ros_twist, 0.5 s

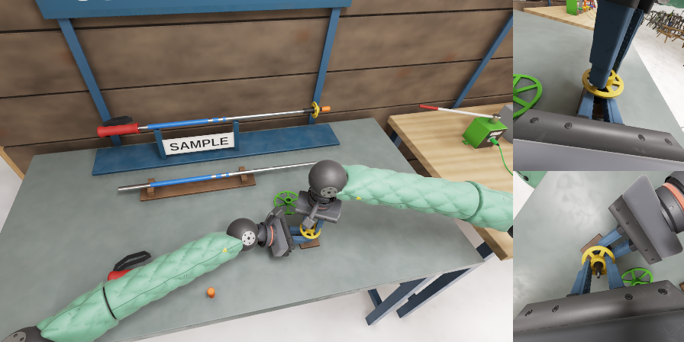R 658 130 74, 0 1 -100, 23 97 1, 26. L 656 134 26, 25 -91 -34, -97 -26 0, 17. Base. Camera 217 292 783, 67 0 -74, 5 -100 3

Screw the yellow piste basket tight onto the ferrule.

right_twist: {linear: {x: 0.001, y: 0.001, z: -0.001}, angular: {x: -0.01, y: 0.01, z: -2.10}}
right_gripper: {position: 0.000}
left_twist: {linear: {x: 0.000, y: 0.000, z: 0.000}, angular: {x: 0.00, y: 0.00, z: 0.00}}
left_gripper: {position: 0.000}
cmd_vel: {linear: {x: 0.000, y: 0.000}, angular: {z: 0.000}}
